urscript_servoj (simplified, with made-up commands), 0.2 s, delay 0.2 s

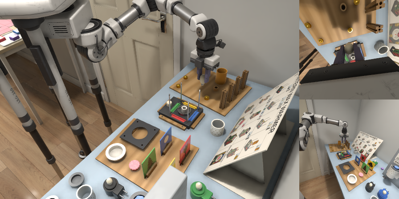R joints -49 110 91 105 72 84 -106, 723 -41 143, 1 0 -100, 78 -63 1, 26. Torso joints 591. Base. Camera 647 -860 754, -15 73 -66, 99 13 -8
servoj([-0.8594, 1.9125, 1.5859, 1.8384, 1.2503, 1.4650, -1.8518])
rq_move(195)
set_torso([0.591])
set_base([0.000, 0.000, 0.0000])

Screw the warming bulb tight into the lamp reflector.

servoj([-0.7857, 1.9141, 1.5257, 2.0098, 1.2420, 1.4638, -2.5894])
rq_move(204)
set_torso([0.592])
set_base([0.000, 0.000, 0.0003])
